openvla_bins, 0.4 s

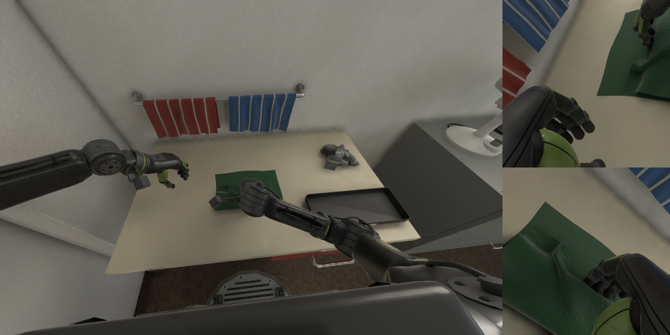R -17 120 627, -1 61 79, -9 -79 61, 77, tips 15 0 125, 21 91 125, 4 93 126, -13 92 122, -28 95 107. L -250 45 572, 0 63 78, -64 60 -48, 31, tips 15 -24 125, 21 -70 125, 4 -70 125, -13 -70 122, -27 -73 110. Base. Head -6 50. Camera 1357, 0 -64 -77

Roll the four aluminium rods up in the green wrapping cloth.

128 130 126 128 128 128 127 128 137 128 128 123 128 128 120 128 128 122 128 128 119 129 128 128 128 128 128 128 84 128 128 128 128 128 128 128 128 128 128 128 128 128 128 128 128 128 128 128 128
